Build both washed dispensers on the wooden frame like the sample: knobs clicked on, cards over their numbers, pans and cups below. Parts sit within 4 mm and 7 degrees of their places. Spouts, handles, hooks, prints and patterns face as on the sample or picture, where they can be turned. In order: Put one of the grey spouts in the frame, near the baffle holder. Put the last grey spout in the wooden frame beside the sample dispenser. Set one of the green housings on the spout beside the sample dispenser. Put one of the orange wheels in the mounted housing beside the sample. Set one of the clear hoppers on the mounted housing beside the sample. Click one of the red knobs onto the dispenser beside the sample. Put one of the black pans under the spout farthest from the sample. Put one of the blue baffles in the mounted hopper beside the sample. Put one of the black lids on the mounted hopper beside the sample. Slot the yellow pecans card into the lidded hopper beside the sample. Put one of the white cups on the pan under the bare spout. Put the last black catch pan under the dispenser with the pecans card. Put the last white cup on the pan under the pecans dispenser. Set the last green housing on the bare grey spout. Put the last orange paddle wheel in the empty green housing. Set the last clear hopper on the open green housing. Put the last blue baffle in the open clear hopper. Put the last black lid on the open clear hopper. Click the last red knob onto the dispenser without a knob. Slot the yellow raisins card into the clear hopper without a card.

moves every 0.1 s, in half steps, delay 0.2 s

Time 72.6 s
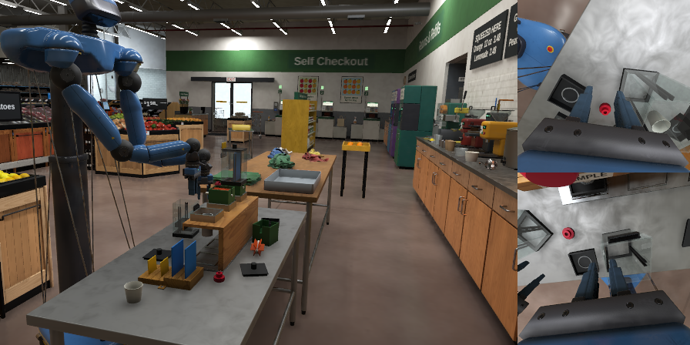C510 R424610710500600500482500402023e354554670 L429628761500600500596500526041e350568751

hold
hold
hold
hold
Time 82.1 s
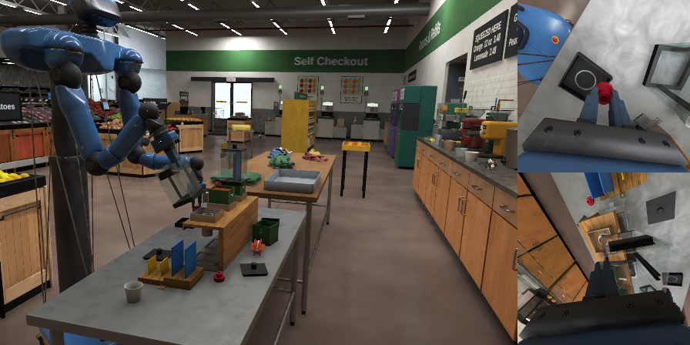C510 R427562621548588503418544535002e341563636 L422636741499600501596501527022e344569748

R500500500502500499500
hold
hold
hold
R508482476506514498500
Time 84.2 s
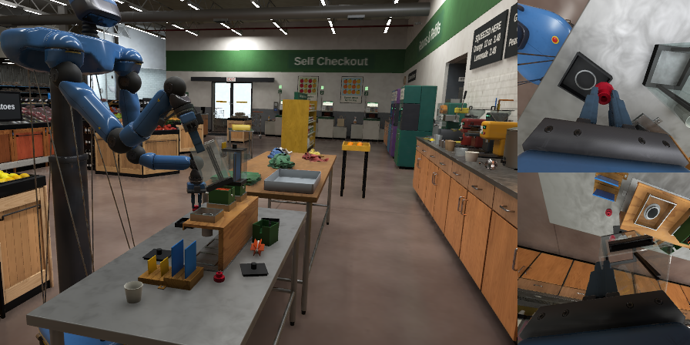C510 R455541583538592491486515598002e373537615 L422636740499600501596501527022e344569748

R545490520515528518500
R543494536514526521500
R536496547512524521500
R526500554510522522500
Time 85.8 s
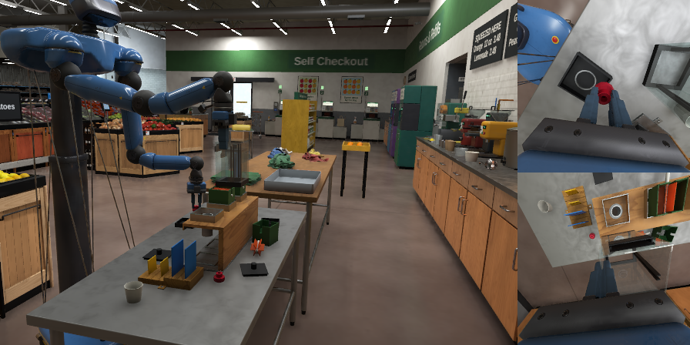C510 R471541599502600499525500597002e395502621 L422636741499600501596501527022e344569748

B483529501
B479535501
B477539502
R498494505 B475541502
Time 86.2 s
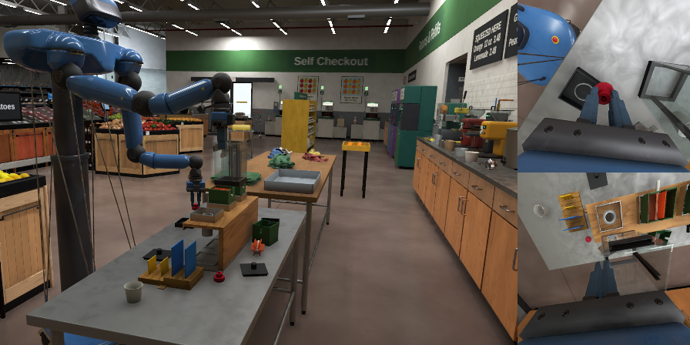C510 R468541610502600500525500597002e392502630 L419636751499600501596501528022e341569758

B475542502
B476541501
B478538501
B480533501
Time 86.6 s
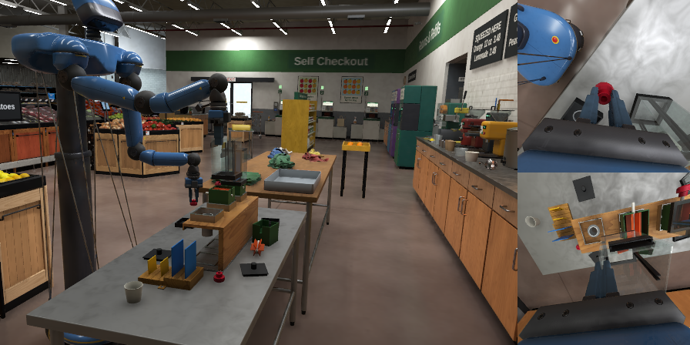C510 R462540635502600499524500597002e386502656 L412636776499600500596501528022e333569783

B483528502
B487521501
B492513500
hold
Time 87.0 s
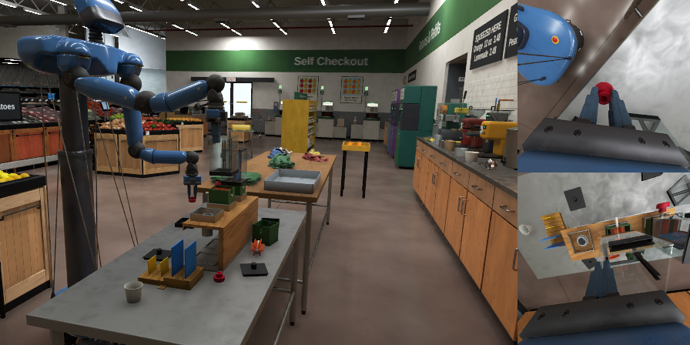C510 R458540650502600499524500597002e382502668 L408636790499600500596501529022e330569795

hold
hold
hold
hold
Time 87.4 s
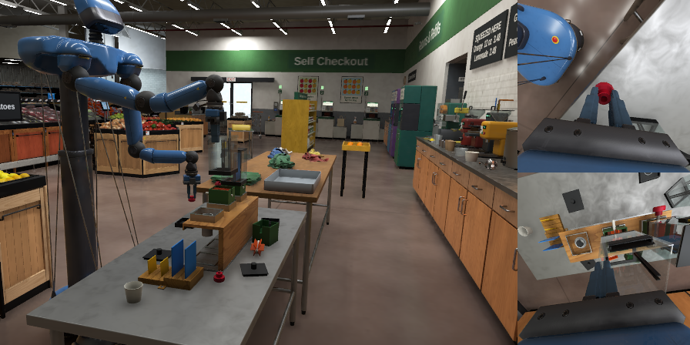C510 R458541650502600500524500597002e381502671 L408636791499600501596501529022e329569798

hold
R494504508500500500500 B500500500
R494520508
R492536509501500502500
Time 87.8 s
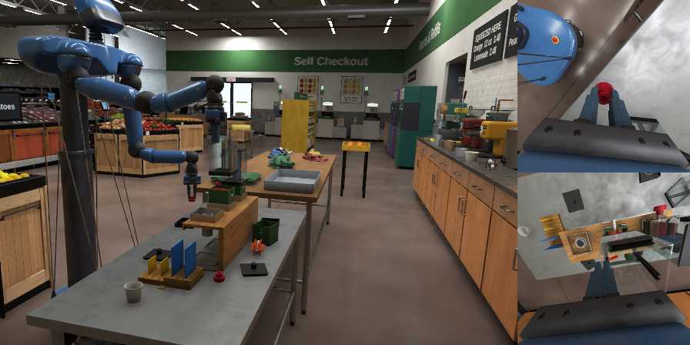C510 R457541651502600499524500597002e381502671 L407636792499600500596501529022e329569798

R492544509503500503500
R494538508
R496526508
R498510505
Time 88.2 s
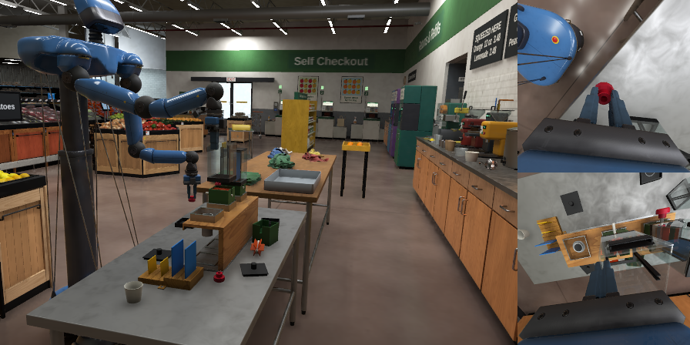C510 R456549653500600500524500597002e380507673 L408636791499600501596501528022e329569798

R499500503500500500500
hold
hold
hold
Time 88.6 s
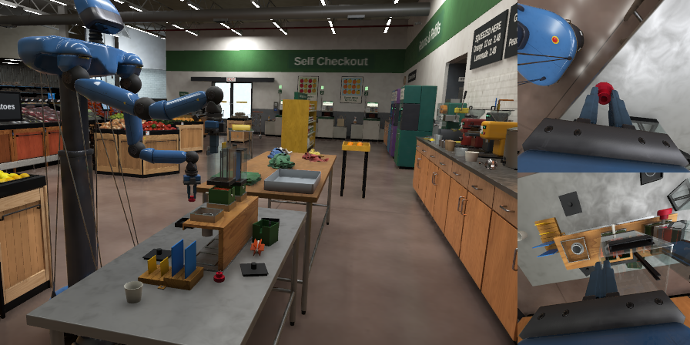C510 R456552654500600500524500597002e380508673 L407636791499600500596501528022e329569798

R498498501
hold
hold
hold
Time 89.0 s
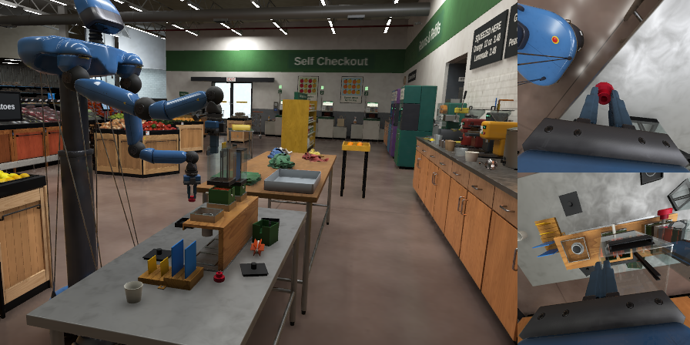C510 R456552653500600500524500597002e380508673 L408636791499600501596501528022e329569798

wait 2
R499502498
R501506497
R501508497
R501508497
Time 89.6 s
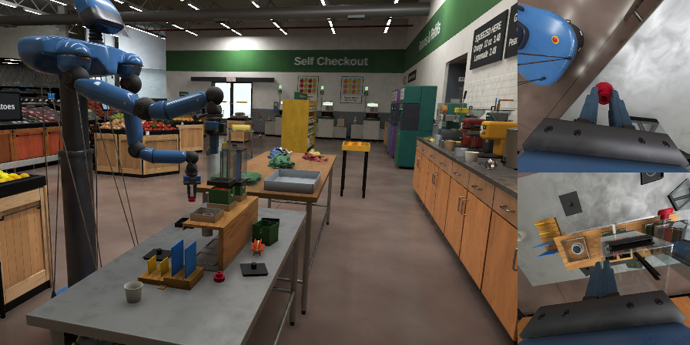C510 R456552653500600500524500597002e380508673 L408636791499600501596501528022e329569798

R501508497
R501508497
R499508498
R500508500
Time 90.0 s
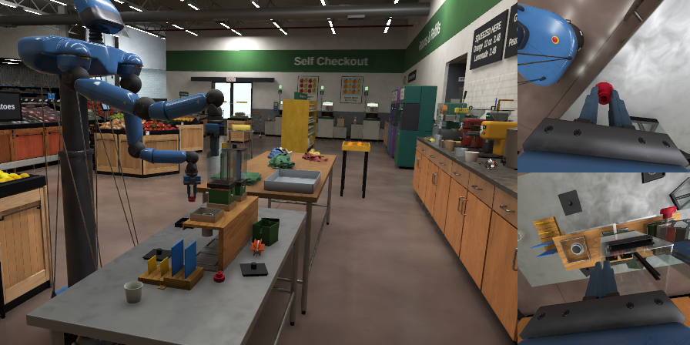C510 R456555652500600500524500597002e380508672 L408636791499600501596501528022e329569798

R500508500
R500508500
R498508501
R498508501
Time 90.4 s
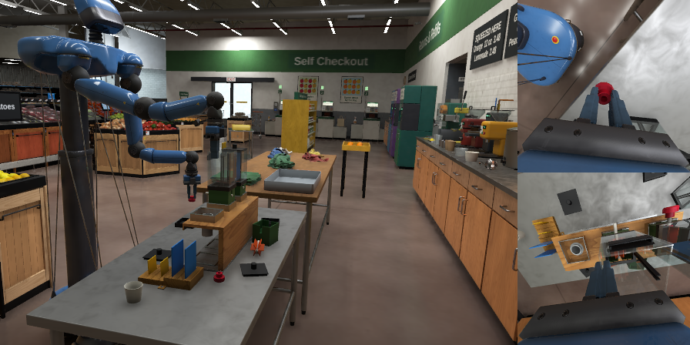C510 R457557652500600500524500597002e380508672 L408636791499600501596501528022e329569798

R500510500500500500515
hold
hold
hold
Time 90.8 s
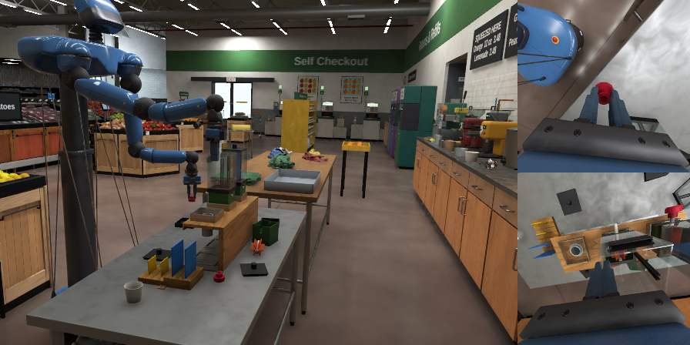C510 R457560652500600500524500597002e380508672 L408636791499600501596501528022e329569798

hold
R498500501
hold
hold
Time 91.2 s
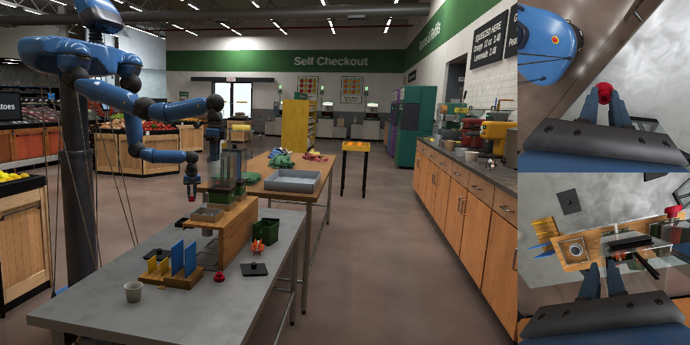C510 R457559652500600500524500597017e380508672 L407636791499600500596501528022e329569798

hold
hold
hold
R500484500 L503490497497502497500
R500468500500500500538 L506478492492506494500
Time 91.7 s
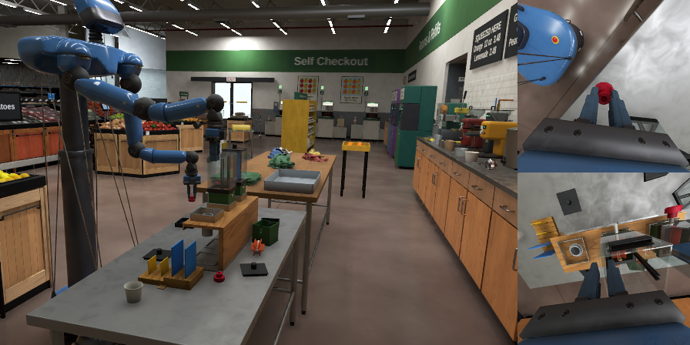C510 R456559652500600500524500597017e379508672 L407636791499600501596501528022e329569798

R500450500 L509464484484508491500
R499442504500498500500 L514454480481512488500
R503448514505496496500 L517444475476514485500
R505462528510492492500 L516436471473516484500
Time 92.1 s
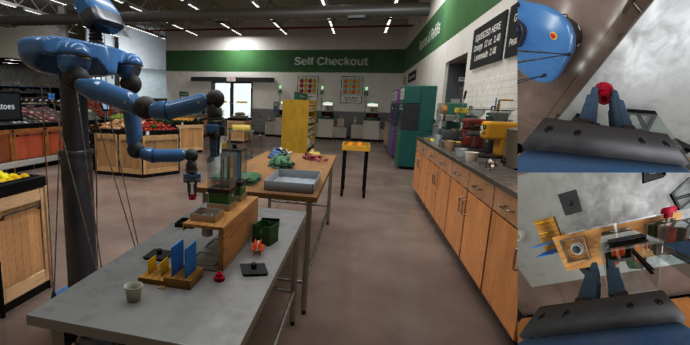C510 R457552652500600500524500597025e380506672 L409630789505600492597497524022e327569799

R506476542517488488500 L515432469473518484500
R506486555522484484500 L514432468473518484500
R502492561523480481500 L514432468473516482500
R497494565525480481500 L512432468473518482500
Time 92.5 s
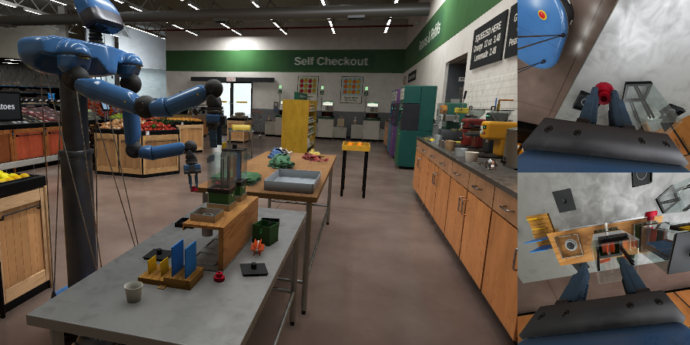C510 R458544660507599510516489598055e379510673 L413616782514595472599489513022e325569799

R493496566526480483500 L509432470475518483500
R489496565524478483500 L506430468475518483500
R482496565524478483500 L504430469475520481500
R478498565524478483500 L505432471475520481500
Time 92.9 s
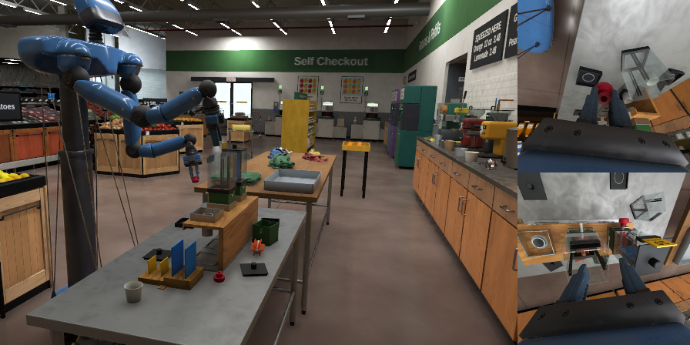C510 R457543674517594530498470595055e375520675 L415601775521585452597477503022e325569799

R472496567525476485500 L503430472475520483500
R468496568525476487500 L500430475475520483500
R463496566523476488500 L498430475475520481500
R460496567523476488500 L496430476475518481500
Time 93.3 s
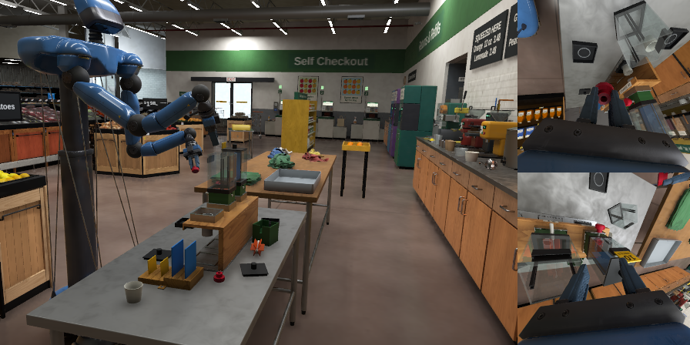C510 R453542686522586547480457588055e371528676 L416587770523573436594466495022e327569799

R457496566526476489500 L494430477475518481500
R454496564526474491500 L491432480475520481500
R452496563525474492500 L490432482476520481500
R452496563525474492500 L490432484476518481500
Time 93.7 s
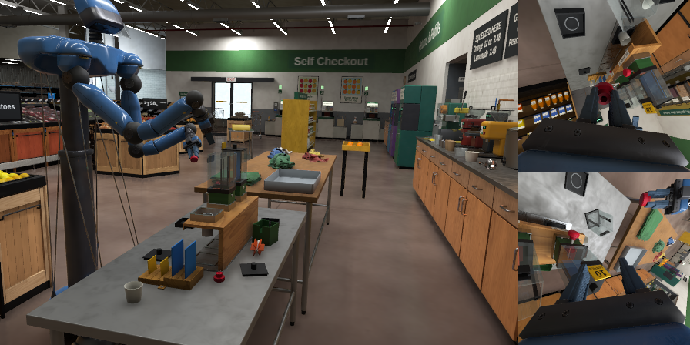C510 R444541701519574565461445574055e365536679 L415572764522556420587451490022e329569800

R451494559525474493500 L488432485475518481500
R452492557525474493500 L485430488475520481500
R451492555525474492500 L484430491475518481500
R453490554524474490500 L484434491473518484500
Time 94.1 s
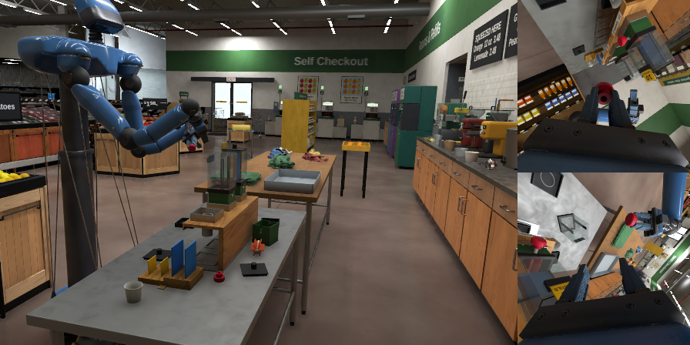C510 R432540716507557582443435550055e358544682 L412555761515535408575435488022e333568801

R452488552524474490500 L485438494474516486500
R454488550524476490500 L487444498476514487500
R452488550524476490500 L489458498482510489500
R452488552525476487500 L491472499487506492500
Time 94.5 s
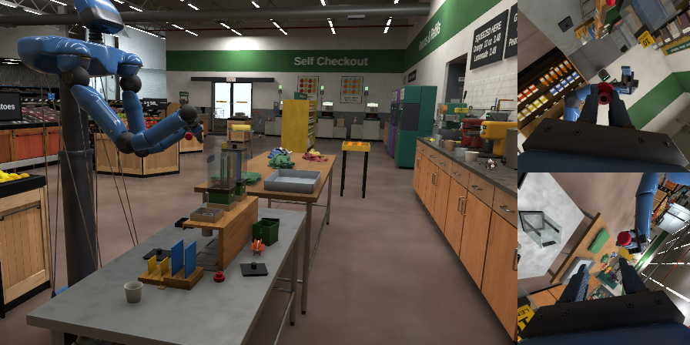C510 R423538727496543590431433529055e354548685 L410543759507517402566426492022e335568802

R457490553521480488500 L496486499
R463494551518484492500 L498494501
R472498541513490495500
R483500531508494497500
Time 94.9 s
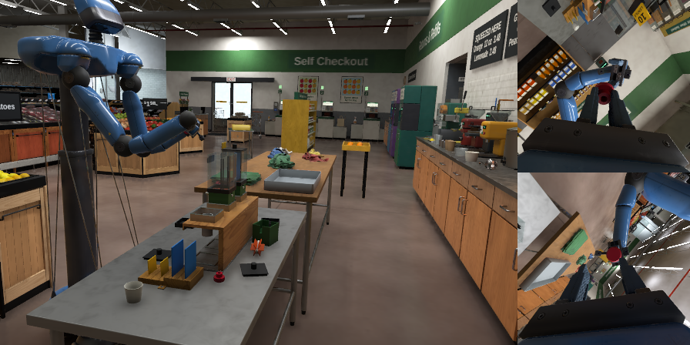C510 R412536740482527595422437503055e349552691 L408536759503507400562421496022e337568802

R493502517
R499502504500500500500
hold
hold
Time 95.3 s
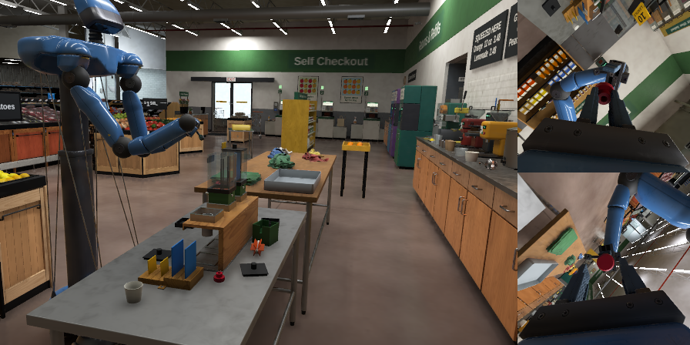C510 R409536745479522595421439497055e348553692 L408536759503507400562421496022e337568802

hold
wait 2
R499498511500498500500
R501498521
R498502530502496499500
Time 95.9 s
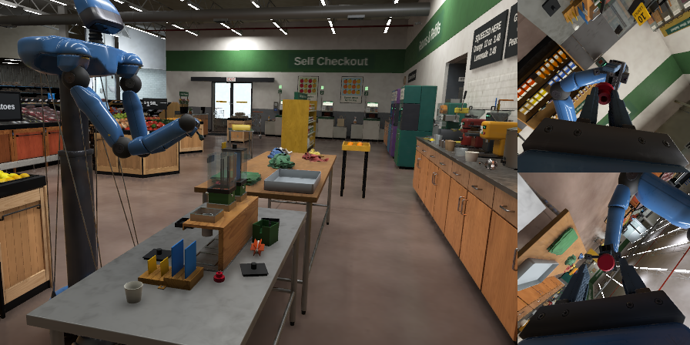C510 R409536745479522595421439497055e348553692 L408536759503507400562421496022e337568802

R496504537
R494504538
R491506535
R493506528
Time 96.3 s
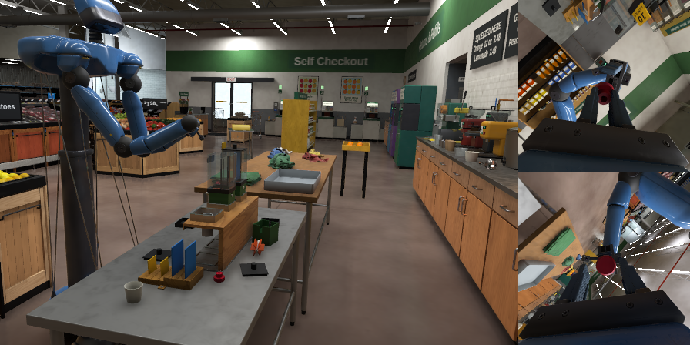C510 R408537754477522595421439494055e348553696 L408536759503507400562421496022e337568802

R494504519
hold
R499500503
R500500500500500500460
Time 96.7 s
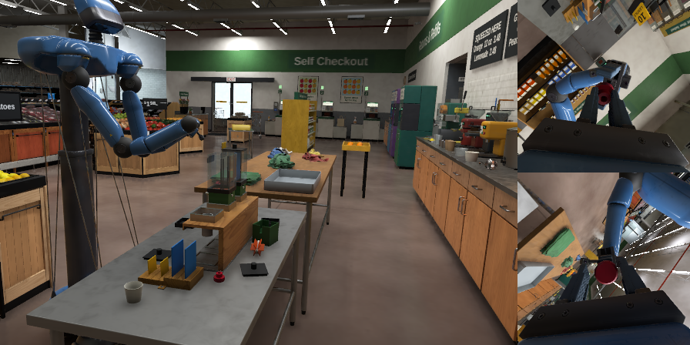C510 R407538758477522595421439495055e347554697 L408536759503507400562421496022e337568802

R500500500500500500460
R500498500500500500460
R498498501500500500460
R502500499500500500490
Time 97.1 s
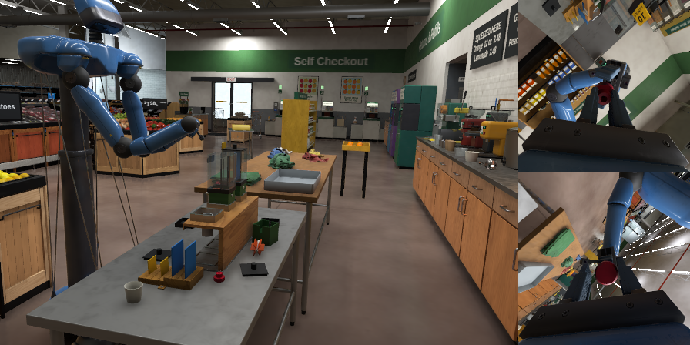C510 R407538758476522595421439494038e346554698 L408536759504507400562421496022e337568802

R502502499500500500490
R502502499500502500490
hold
hold
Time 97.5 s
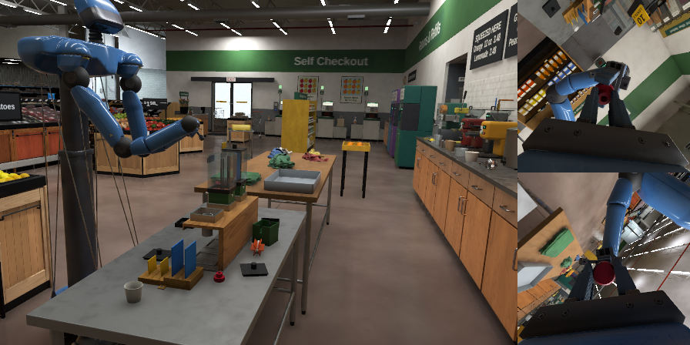C510 R407538758476521595421439494038e347554698 L408536759504508400562421496022e336568802

hold
hold
hold
L500500500500500500500
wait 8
L500500500500500500521
hold
hold
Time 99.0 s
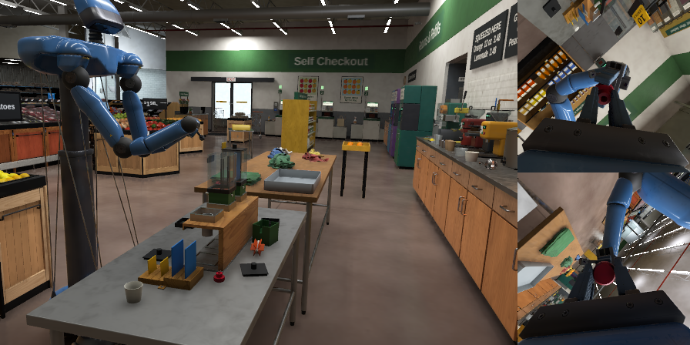C510 R407538758476521595421439494038e346554697 L408536759503508400562421496022e337568802

hold
hold
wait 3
R504496486 L497496510
R507492470 L496494518500502500500
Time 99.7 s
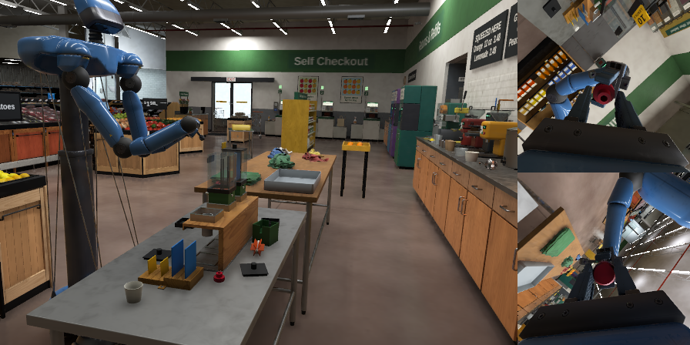C510 R407538758477521595421439495038e346554697 L408536759503508400562421496043e337568802

R512494456501502502500 L496496527
R518500447504506505500 L499498534
R523514443509516508500 L498498530
R525528445511524509500 L499498522
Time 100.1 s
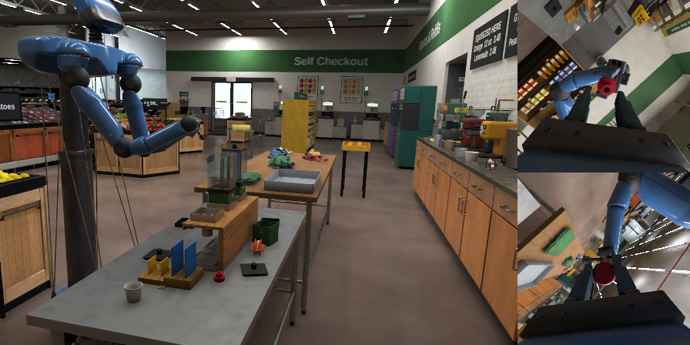C510 R409537751478521595421438495038e348553694 L408536764503508400562421496043e338568803

R524536447512528511500 L498498511
R524540452513530513500
R522542454515532514500
R521544457515532514500
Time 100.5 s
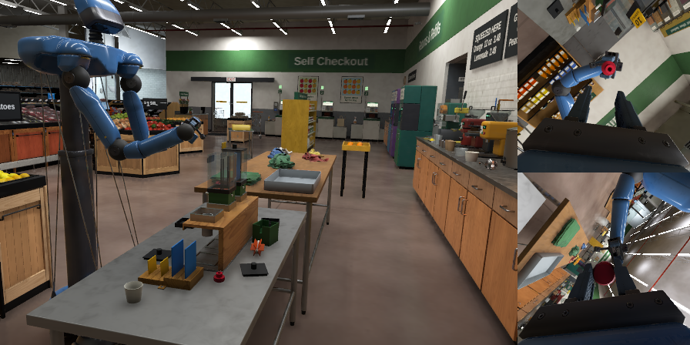C510 R414542740492513599425434502038e342556690 L408535768503508400562422496043e339568804

R519542457513530513500
R519542457513532513500
R517542456513532513500
R514542455515532512500
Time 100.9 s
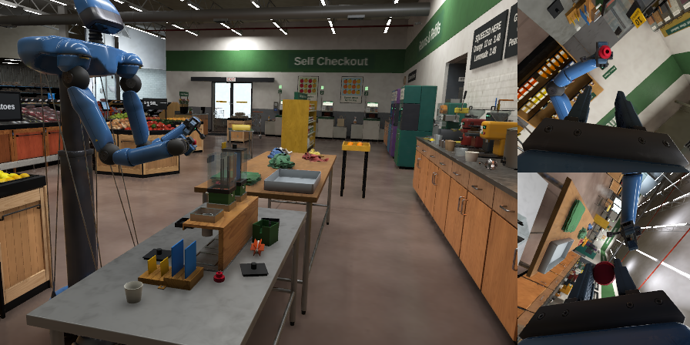C510 R420553729517501598435425512038e330562687 L407535768503508400562421495043e339567804

R514540455515530512500
R516540454515530512500
R516538454515532514500
R513536453515532514500
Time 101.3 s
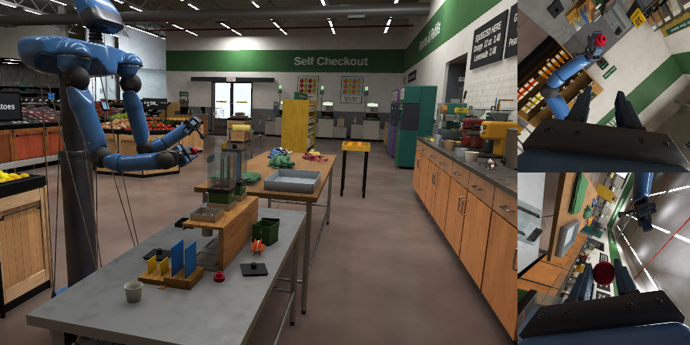C510 R422561720538494592445418517038e323565687 L407535768503508400562421495043e339568804

R513534453515530512500
R513534453515530512500
R513534453515530512500
R513532451517532511500
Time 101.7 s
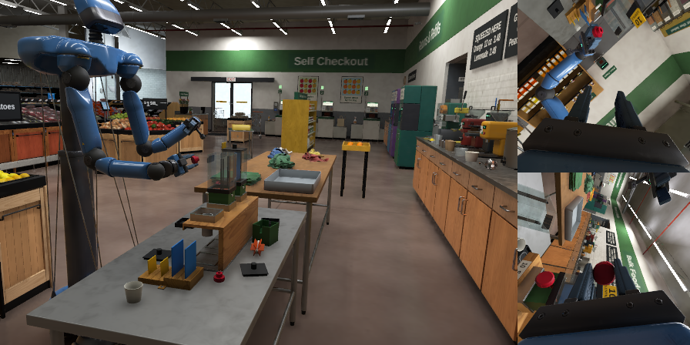C510 R426570709561489578459411519038e314567688 L407535768503508400562421495043e339567804

R513532451517532513500
R510534450515530514500
R508536451515530512500
R508536451515532512500
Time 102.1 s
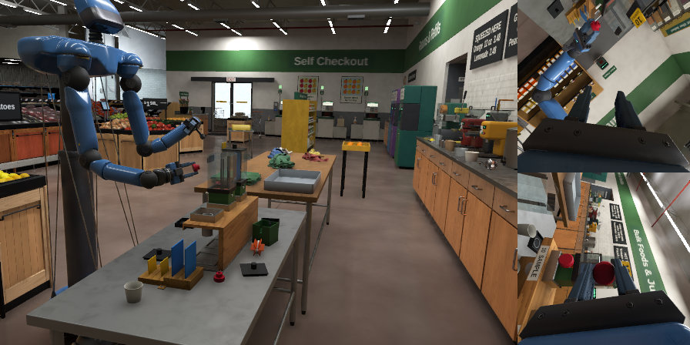C510 R429577699577487562471406516038e310568689 L407535768503508400562421495043e339568804

R506538449513532513500
R503538448513532514500
R503540448513532514500
R503544448513530514500
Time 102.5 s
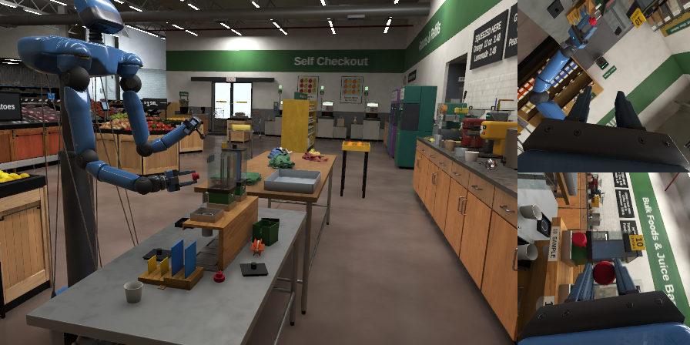C510 R431585688590489542483402511038e306568691 L407535768503508400562421495043e339568804

R508542451512528515500
R517538456509524514500
R523526469507516508500
R523514481504508505500
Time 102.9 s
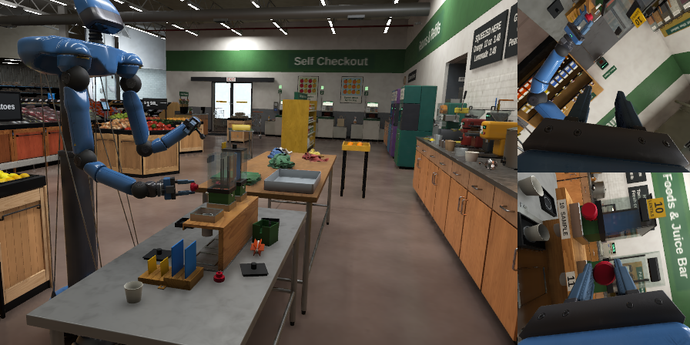C510 R432595675599498517497400503038e305569691 L407535768503508400562421495043e339568804

R514504491
R506500498
hold
hold
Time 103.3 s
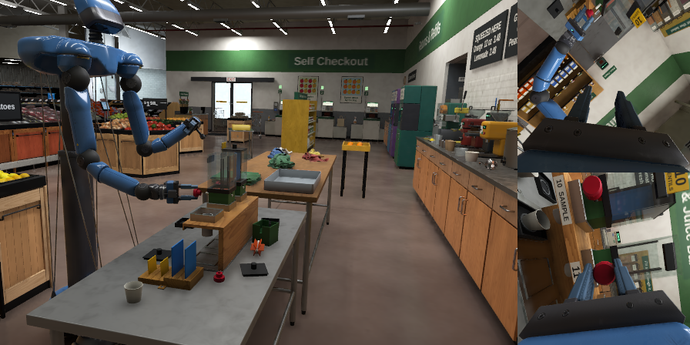C510 R436598672599501512501400500038e308568690 L408535768503508400562421495043e339568804

hold
hold
hold
R502498499500502500500
R506498498
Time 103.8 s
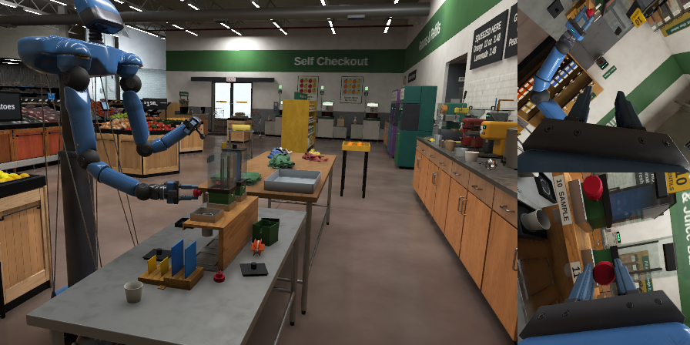C510 R436598672599501512501400500038e308568690 L407535768503508400562421495043e339568804

R510498499
R512498498500502500500
R511498496
R511498496500502500500
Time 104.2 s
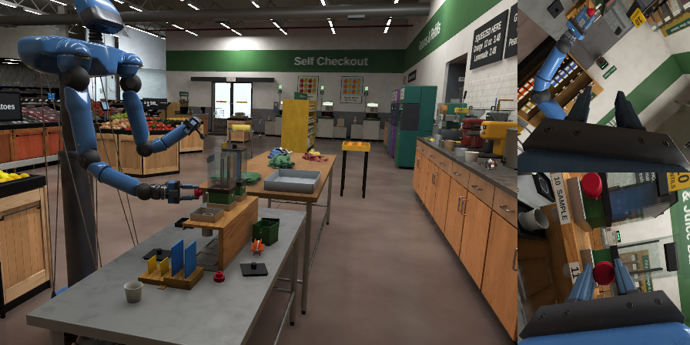C510 R438598671599501510501400500038e310568690 L407535768503508400562421495043e339568804

R509498497
R509498497
R509498497
R511498496
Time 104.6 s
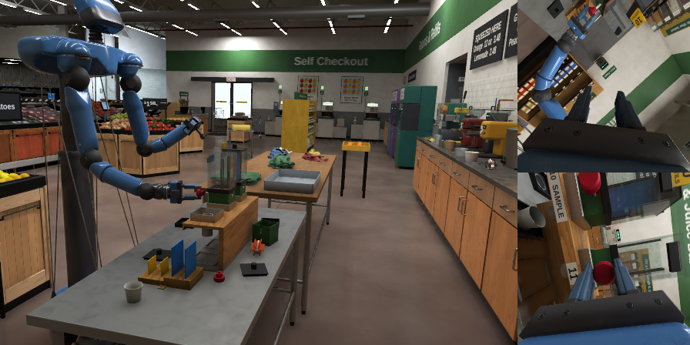C510 R440598671600501509501400500038e312568689 L407535768503508400562421495043e339568804

R512500498
R510500499
R509500497
R511498496
